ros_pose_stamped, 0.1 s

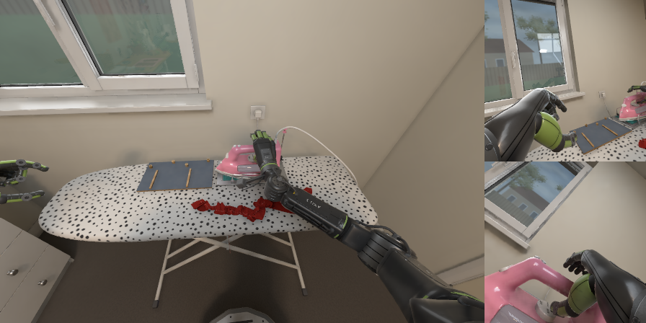R 644 -108 1001, 85 6 -53, 53 4 85, 71, tips 15 4 124, 22 90 125, 4 89 125, -13 90 122, -28 91 109. L 439 467 1099, 43 -67 -61, -78 6 -62, 29, tips 15 -16 124, 15 -77 125, 6 -44 75, -10 -40 66, -21 -39 59. Base. Head -6 43. Camera 105 -6 1433, 73 -7 -68, -10 -100 0
right_pose: {position: {x: 0.6440, y: -0.1083, z: 1.0011}, orientation: {x: 0.594, y: 0.641, z: 0.356, w: 0.331}}
right_gripper: {position: 0.0708}
right_thumb: {thumb_x: 0.0151, thumb_y: 0.0035, thumb_z: 0.1240}
right_index: {index_x: 0.0216, index_y: 0.0896, index_z: 0.1251}
right_middle: {middle_x: 0.0040, middle_y: 0.0890, middle_z: 0.1251}
right_ring: {ring_x: -0.0126, ring_y: 0.0900, ring_z: 0.1216}
right_little: {little_x: -0.0277, little_y: 0.0911, little_z: 0.1085}
left_pose: {position: {x: 0.4389, y: 0.4670, z: 1.0992}, orientation: {x: 0.525, y: -0.728, z: 0.440, w: 0.023}}
left_gripper: {position: 0.0289}
left_thumb: {thumb_x: 0.0149, thumb_y: -0.0165, thumb_z: 0.1244}
left_index: {index_x: 0.0152, index_y: -0.0772, index_z: 0.1253}
left_middle: {middle_x: 0.0064, middle_y: -0.0436, middle_z: 0.0745}
left_ring: {ring_x: -0.0095, ring_y: -0.0403, ring_z: 0.0662}
left_little: {little_x: -0.0210, little_y: -0.0389, little_z: 0.0594}
base: {forward: 0.0000, left: 0.0000, turn_left: 0.000}
head: {pan: -0.098, tilt: 0.750}

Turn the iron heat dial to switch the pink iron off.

right_pose: {position: {x: 0.6442, y: -0.1071, z: 1.0032}, orientation: {x: 0.592, y: 0.637, z: 0.363, w: 0.334}}
right_gripper: {position: 0.0706}
right_thumb: {thumb_x: 0.0149, thumb_y: 0.0037, thumb_z: 0.1240}
right_index: {index_x: 0.0215, index_y: 0.0895, index_z: 0.1250}
right_middle: {middle_x: 0.0040, middle_y: 0.0892, middle_z: 0.1251}
right_ring: {ring_x: -0.0128, ring_y: 0.0907, ring_z: 0.1219}
right_little: {little_x: -0.0276, little_y: 0.0912, little_z: 0.1085}
left_pose: {position: {x: 0.4389, y: 0.4669, z: 1.0993}, orientation: {x: 0.525, y: -0.728, z: 0.440, w: 0.023}}
left_gripper: {position: 0.0285}
left_thumb: {thumb_x: 0.0150, thumb_y: -0.0169, thumb_z: 0.1244}
left_index: {index_x: 0.0153, index_y: -0.0773, index_z: 0.1253}
left_middle: {middle_x: 0.0064, middle_y: -0.0437, middle_z: 0.0746}
left_ring: {ring_x: -0.0096, ring_y: -0.0408, ring_z: 0.0658}
left_little: {little_x: -0.0208, little_y: -0.0389, little_z: 0.0594}
head: {pan: -0.100, tilt: 0.750}
